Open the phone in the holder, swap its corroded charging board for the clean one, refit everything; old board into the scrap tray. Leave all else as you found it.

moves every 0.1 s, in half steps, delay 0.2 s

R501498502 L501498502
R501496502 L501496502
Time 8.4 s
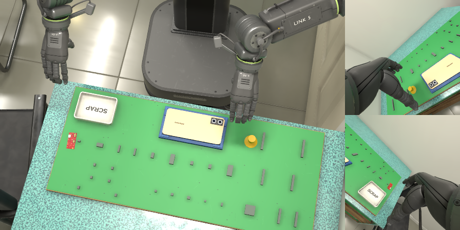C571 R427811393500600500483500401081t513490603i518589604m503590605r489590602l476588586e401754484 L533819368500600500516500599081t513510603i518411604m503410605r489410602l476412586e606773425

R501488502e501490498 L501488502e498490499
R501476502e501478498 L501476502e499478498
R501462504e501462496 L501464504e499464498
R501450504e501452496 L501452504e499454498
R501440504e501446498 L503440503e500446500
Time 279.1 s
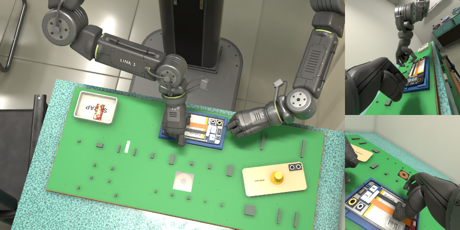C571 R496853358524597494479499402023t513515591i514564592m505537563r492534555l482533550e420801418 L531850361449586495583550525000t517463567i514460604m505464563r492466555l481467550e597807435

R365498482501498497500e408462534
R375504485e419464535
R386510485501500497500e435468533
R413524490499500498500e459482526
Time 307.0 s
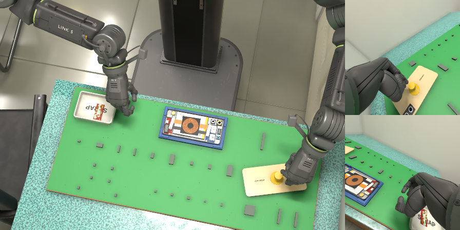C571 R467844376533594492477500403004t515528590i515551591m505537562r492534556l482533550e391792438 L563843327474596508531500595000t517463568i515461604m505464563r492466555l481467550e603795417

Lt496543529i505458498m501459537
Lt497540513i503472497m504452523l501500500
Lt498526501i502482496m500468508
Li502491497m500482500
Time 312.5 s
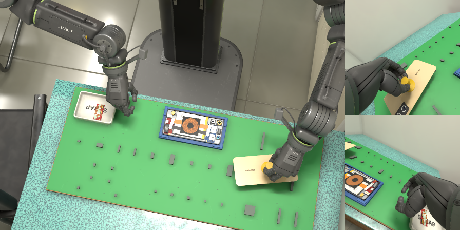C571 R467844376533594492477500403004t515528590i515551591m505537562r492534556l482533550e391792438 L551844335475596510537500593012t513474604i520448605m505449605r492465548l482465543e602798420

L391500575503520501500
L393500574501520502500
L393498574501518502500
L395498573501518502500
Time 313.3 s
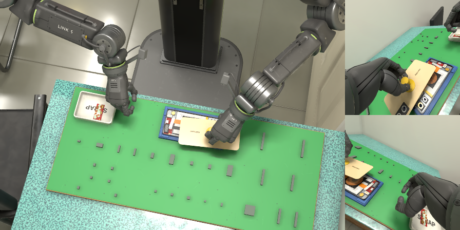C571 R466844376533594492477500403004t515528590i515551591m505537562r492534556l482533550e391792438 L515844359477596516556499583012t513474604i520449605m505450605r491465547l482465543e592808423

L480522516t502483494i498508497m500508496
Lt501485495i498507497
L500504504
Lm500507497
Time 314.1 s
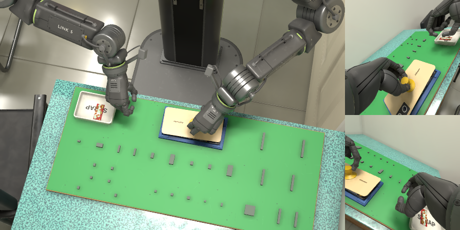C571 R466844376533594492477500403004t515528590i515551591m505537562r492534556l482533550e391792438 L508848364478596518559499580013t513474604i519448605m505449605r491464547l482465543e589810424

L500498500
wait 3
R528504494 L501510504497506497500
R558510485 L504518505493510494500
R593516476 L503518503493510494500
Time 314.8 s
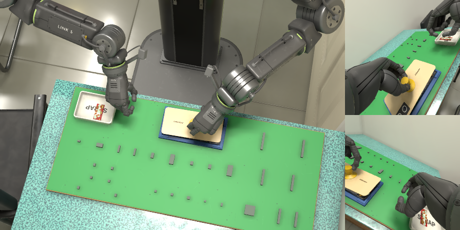C571 R467844376533594492477500403004t515528590i515551591m505537562r492534556l482533550e391793438 L508848364478596518559499580013t513474604i519448605m505449605r491464547l482465543e589810424

R612518469500498500500e592544438
R620520468e602540436
R616520467e602534441
R597524474e591528457
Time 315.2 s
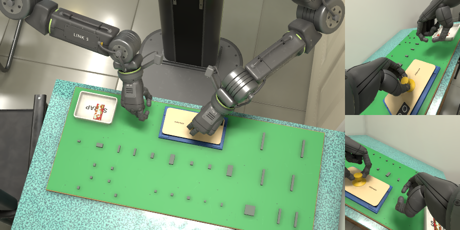C571 R482847371533594493478500403004t515528590i515551591m505537562r492534556l482533550e405800428 L509850364481597516563500577013t513474604i519448605m505449605r491464547l482465543e589810424

R574526481e573522473
R543530490e547516489
R518530497e525512499 Lt500485495i499508498
R503522503
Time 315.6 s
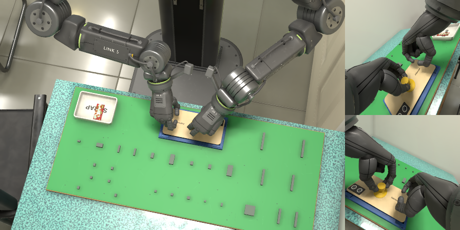C571 R498851366533594493478500402004t515528590i515551591m505537562r492534556l482533550e419804423 L509850364481597516563500577013t513474604i519448605m505449605r491464547l482465543e589810424

hold
R499502503
hold
hold
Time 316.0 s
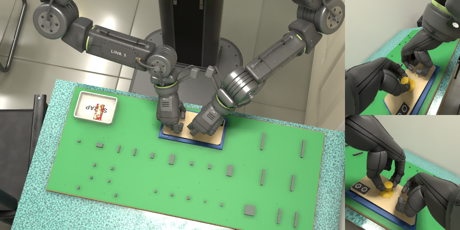C571 R499855366533594493478500402004t515528590i515551591m505537562r492534556l482533550e420805423 L509850364481597516563500577013t513474604i520448605m505449605r491464547l482465543e589810424

L499498503500496500500
L497498503
L498498505500496500500
hold
hold
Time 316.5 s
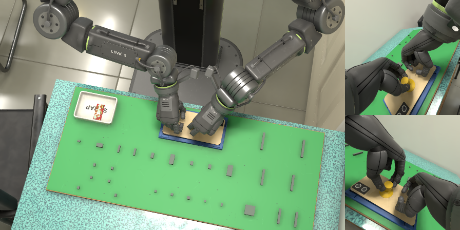C571 R499855366533594493478500402004t515528590i515551591m505537562r492534556l482533550e420805423 L509850364481597515562500578013t513474604i520448605m505449605r491464547l482465543e589811424

hold
hold
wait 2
L497500503
hold
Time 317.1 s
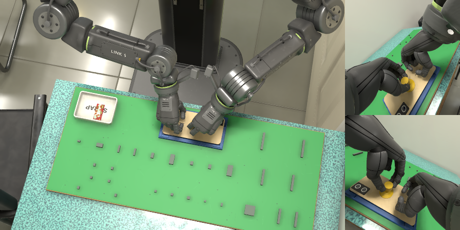C571 R499855366533594493478500402004t515528590i515551591m505537562r492534556l482533550e420805423 L508850364481597515562500579013t513474604i520448605m505449605r491464547l482465543e589811424

hold
Lt500485495m500509496
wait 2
L499500503500498500500t500483494i499509497
R499500503 L499502503
R498508501 Lt501482494m499510496
R496516501 Lt501480492i498510496m499511495
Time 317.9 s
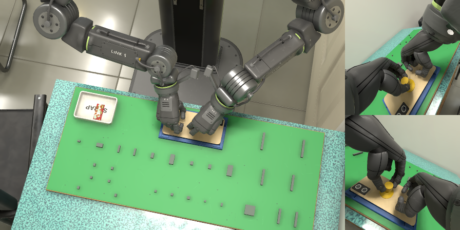C571 R499855366533594493478500402004t515528590i515551591m505537562r492534556l482533550e420805423 L508850364481597515561500579013t513474604i520448605m505449605r491464547l482465543e588811425

R496522501 Lt501479492i498511496
R498524501
R499524503 L499502503t502479492
R499520503
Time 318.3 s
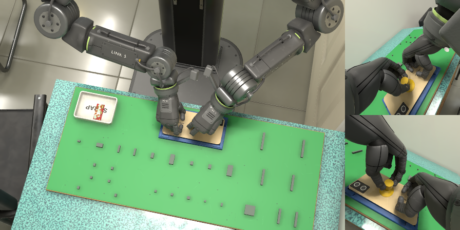C571 R499858366533594493478500402004t515528590i515551591m505537562r492534556l482533550e421806424 L508850364480597515561500579012t512474604i520449605m505449605r491464547l482465543e588811425

R499518503
Rt500502500i500498500m500500499r500500499 L498502501
Rt500505499i500495499m500500497r500500497l501500498
hold
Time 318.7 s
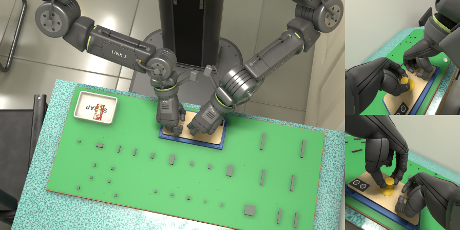C571 R499859366534594492478500402003t515528589i515551590m505537562r492534556l482533550e421806424 L508851364481597515561500579012t512474604i520449605m505449605r491464547l482465543e588811425

Rm500500497
Rm500500497r500500498l501500498
Rr500500498
L496498500501500497500
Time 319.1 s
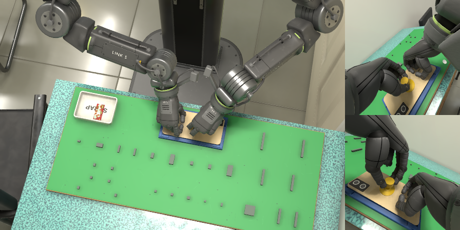C571 R499859366534594492478500402000t516532587i516547588m505537558r492534553l483533547e421807424 L508851364481597515561500579012t512474604i520449605m505449605r491464547l482465543e588811425

R498512505m500500497r500500498l500500498 L495498498503500497500
Rt500500502i500500502r500500498 L494498496503500497500
Rt499499502r500500498 L493498494503500497500
Rt499498502i499501502r500501499l500501499 L492498495503500497500
Rt499498503i499502503m500500501l500501500 L491498493503500497500
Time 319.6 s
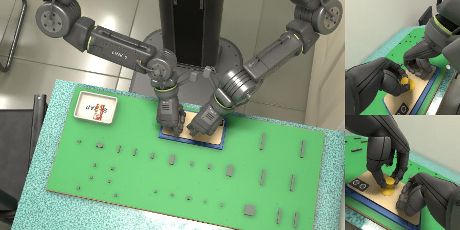C571 R499859366534594492478500402000t516532587i516547588m505537555r492534550l482533545e421807424 L508851364482597517561498579012t512475604i520450605m505450605r491464547l482465543e587811423

Rt499497503m500500503r500501501l500501501 L491496493504500499500t503476491i498508497
Rr500500502l500500502 L490496491504500499500
Rm500500503 L490496491504500499500
Rt499496503i499502503m500500503r500500502l500499502 L489496489503500497500i499506498m500507496
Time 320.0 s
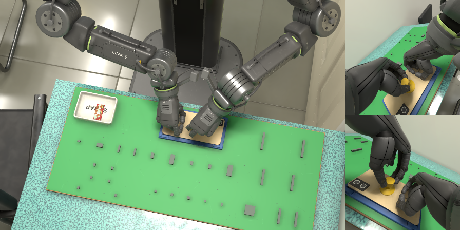C571 R499859366533594492478499402000t516533587i516548589m505537556r492534550l482534545e421807424 L508851364484597519561495579012t512477604i519451604m504452604r491464547l482465543e586812421

L489494489
Rr500500502l500500502 L489494487503498497500
Rm500500501 L489496487t504473490i500504498m500505497
L493498494503500497500i499509496m500510495
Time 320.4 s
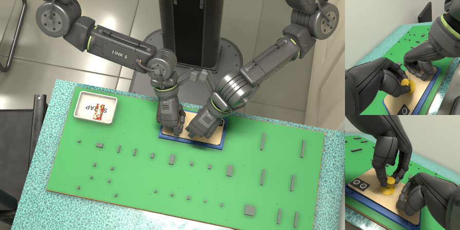C571 R499859366533594492478499402000t516533587i516548589m506537559r492534552l482533547e421807424 L507850363485597521561492579013t512477604i519451605m505451604r491464547l482465543e584812419

Rm500500501 Lt502481494i499509497m500509496
Lt501486495i499508497m500508496
hold
Lt501485495
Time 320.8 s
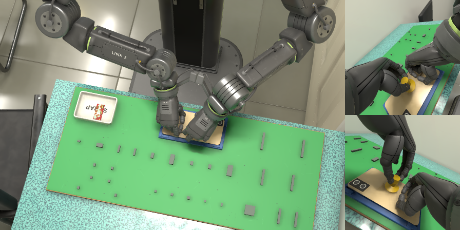C571 R499859366534594492478500402000t516532588i516547589m506536560r492534554l482533549e421807424 L506850361487597522561490579013t513474604i520448605m505449605r491464547l482465543e583812418

Lm500508497
Ri499503503
hold
Rm500500501 L500500500
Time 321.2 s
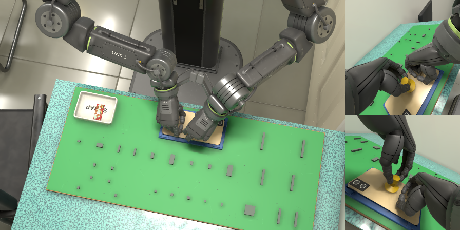C571 R499859366534594492478500402000t516532588i516547589m506536560r492534554l482533549e421807424 L506850361487597522561490579013t513475604i520449605m505449605r491464547l482465543e583812418

hold
hold
R500500500500500500500 L500500500
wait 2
R499502503
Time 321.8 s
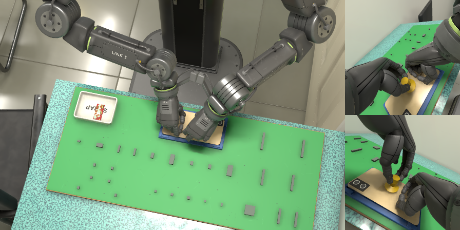C571 R499859366534594492478500402000t516532588i516547589m506536561r492534554l482533549e421807424 L506850361487597522561490579013t513475604i520449605m505450605r491464547l482465543e583812418

hold
R501498502
hold
hold
hold
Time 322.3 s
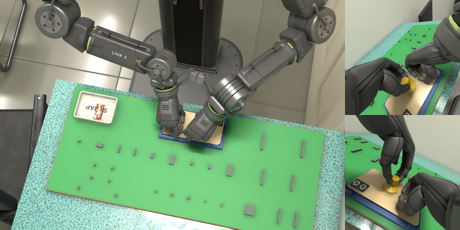C571 R499859365534594492478500402000t515530590i515549591m506536561r492534554l482533549e421807424 L506850361487597522561490579013t513475604i520449605m505450605r491464547l482465543e583812418

hold
Rt500498500i500502500r500500501 L515486499499500503500
R499500503t499493502i499507501l500500501 L535474496497500503500
R498498505t498487502i498513501m500500501r500500501 L569472489495498504500
R496494508t499486501i498515500r500500501 L595482486495498504500
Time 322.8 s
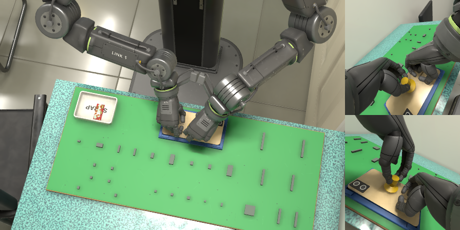C571 R499859365534594492478500402003t515529590i515551591m506536561r492534554l482533549e421807424 L508848360486597522561491579013t513475604i520449605m505450605r491464547l482465543e585811418

R483480511t499486501i499512499l500499501 L613490483495500504500
R464462513t499489500i499508499 L622494482495500504500
R441442518t500496499i500502500 L621496480493500505500
R421434523501498502500t500500499e420464515 L616498480493500505500t502483494m500508496
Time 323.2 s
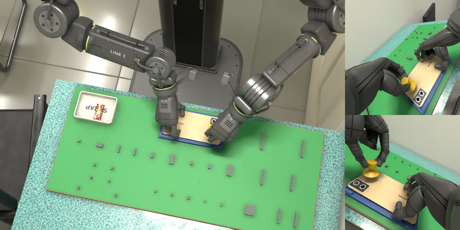C571 R497856367534594492478500402026t513513591i513566591m506536562r492534555l482533550e418806425 L525846357483597519561495579013t513475604i520449605m505450605r491464547l482465543e598803422

R409434532502496506500e413454518 L599514484495500504500t502481493i498509497m500509496
R404436536502494512500i500499500e411446520 L577530488497500503500t503478492i498510497m500510495
R404440540503492514500e414444526 L547544493m499511495
R406442539503492514500 L523546498i498511496
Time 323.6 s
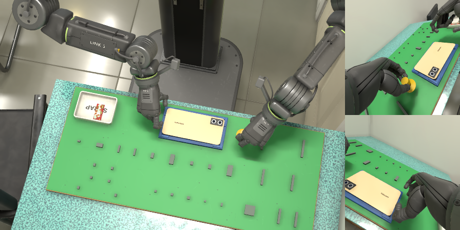C571 R483845371531595493480499402026t513513590i513566591m506536562r492534555l482532550e404799428 L543848354480597516561499579013t513474604i520449605m506449605r491464547l482465543e608794426

R411448537503492514500 L505534502
R421454534504492511500
R436462528504494509500 Lt501485495i498507497m500508496
R451472523503496507500
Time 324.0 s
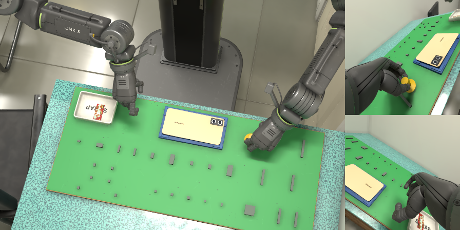C571 R467836377524597496484499401026t513513590i513566591m506536562r492534555l482532550e391790434 L546854354480597516561500579012t513474604i520449605m505450605r491464547l482465543e607795426

R471482515
hold
hold
hold
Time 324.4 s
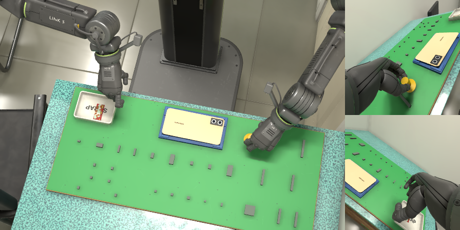C571 R461832380521598497486500401026t513513590i513566591m506536562r492534555l482532550e387786437 L546854354480597516561500579013t513474604i519448605m506449605r491464547l482465543e607795426

L501504497
L503510497t501483494
R499500503 Li499508497
Lm499509496
hold
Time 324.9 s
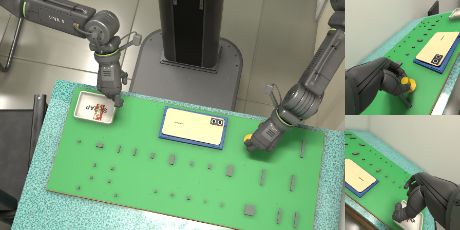C571 R461832380521598497486500401026t513513590i513566591m506536562r492534555l482532550e386786437 L546855353480597516561499579013t513474604i519448605m506449605r491464547l482465543e607796426

hold
L498500501e486518509
Le468540523
Le449560536
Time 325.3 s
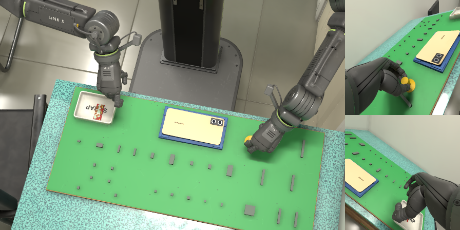C571 R461832380521598497486500401026t513513590i513566591m506536562r492534555l482532550e386786438 L546855353480597516561500579013t513474604i519448605m505450605r491464547l482465543e606796426

Lt501481494i499509498m500509496e436568539
L501500502t501479492i499510497m500510495e427570538
Lt501478492i499511497m500511495e426562530
Li499511496
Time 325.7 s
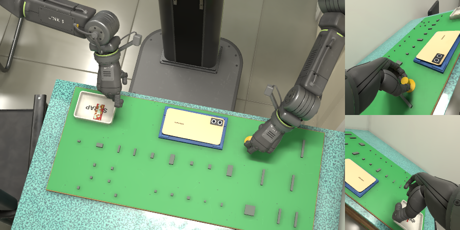C571 R461832380521598497486500401026t513513590i513566591m506536562r492534555l482532550e386786438 L546855353480597516561500579013t513474604i519448605m505450605r491464547l482465543e597807432

hold
hold
L501500502
hold
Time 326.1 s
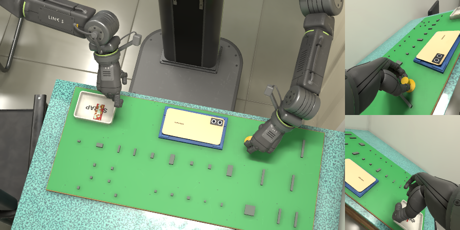C571 R461832380521598497486500401026t513513590i513566591m506536562r492534555l482532550e386786438 L546856353480597516561500579012t513474604i520449605m506450605r491464547l482465543e590812435

hold
Lt501487496i499506498m499506497
Lt500499500i500501500m500501500
Lt500501500i500499500m500499500
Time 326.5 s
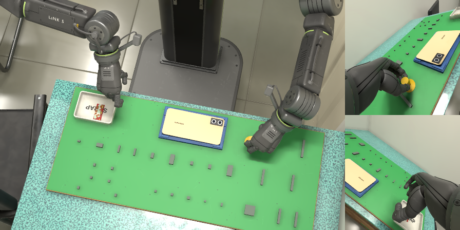C571 R461832380521598497486500401026t513513590i513566591m506536562r492534555l482532550e386786438 L546856353480597516561500579012t513474604i520449605m506450605r491464547l482465543e591812435

Lt500501500i500498500m500498500
Lt500501500i500498500m500497500
Lt500502500i500497500m500497500
Lt500508500i500492500m500491500r500501502l500501501
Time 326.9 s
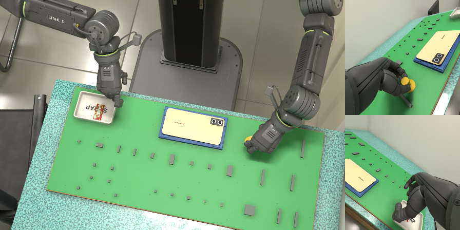C571 R461832380521598497486500401026t513513590i513566591m506536562r492534555l482532550e386786438 L546856353480597516561499579017t513477605i520447605m505448605r491464547l482465543e591812434

Lt500510500i500489500m500488500r500501503l500502505
Lr500503504l500501504
Lr500501505
Li500498500l501501502
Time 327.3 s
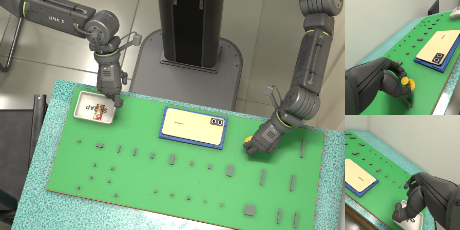C571 R461832380521598497486500401026t513513590i513566591m506536562r492534555l482532550e386786438 L546856353480597516561499579034t512484605i520438605m505438605r491465549l482467545e591812434

Lr500499503l501501503
Lr500500502
hold
L500486504497494499500r500500501l500500501
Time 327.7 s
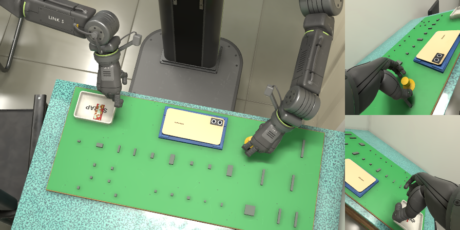C571 R461832380521598497486500401026t513513590i513566591m506536562r492534555l482532550e386786438 L546856353480597516561499579040t512487605i520435605m505434605r491466554l482467549e591812434

L500460506497482497500
L501432515496470495500e499502532
L504414528496462495500e498504546
L508412544497458493500e505498554
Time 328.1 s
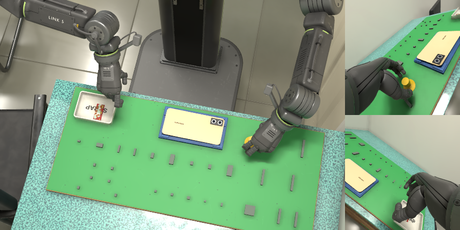C571 R461832380521598497486500401026t513513590i513566591m506536562r492534555l482532550e386786438 L546852353480597514556500583040t512487605i520435605m505434605r492466555l482467550e591811437

L510416556497456493500e525482557
L509424559497460493500e540470549
L507438553496466495500e544464537
L504456539499476496500e534470523
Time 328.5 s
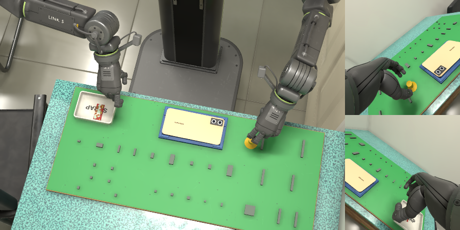C571 R461832380521598497486500401026t513513590i513566591m506536562r492534555l482532550e386786438 L548838360482598507534500594040t512487605i520435605m505434605r492466555l482467550e594809447

L502474523e521482511
hold
hold
hold
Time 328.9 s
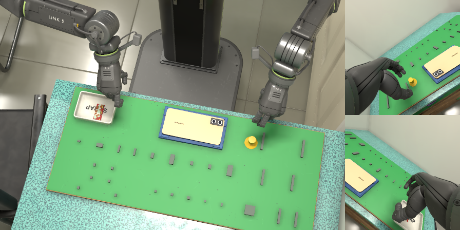C571 R461832380521598497486500401026t513513590i513566591m506536562r492534555l482532550e386785438 L548831366483599503522500598040t512487605i520435605m505434605r492466555l482467550e598806450

hold
hold
hold
hold
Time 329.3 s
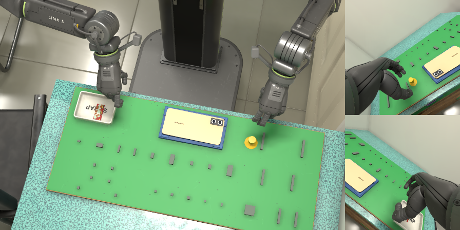C571 R461832380521598497486500401026t513513590i513566591m506536562r492534555l482532550e386786438 L548831366483599504521500598040t512487605i520435605m505434605r492466555l482467550e598806450

hold
hold
hold
hold
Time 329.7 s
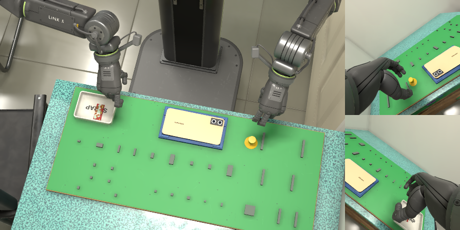C571 R461832380521598497486500401026t513513590i513566591m506536562r492534555l482532550e386786438 L548831366483599504522500598040t512487605i520435605m505434605r492466555l482467550e598806450

hold
hold
hold
hold
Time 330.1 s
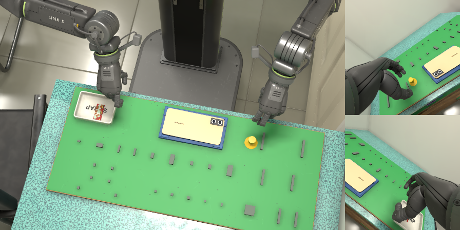C571 R461832380521598497486500401026t513513590i513566591m506536562r492534555l482532550e386786438 L548831366483599504522500598040t512487605i520435605m505434605r492466555l482467550e598806450

done
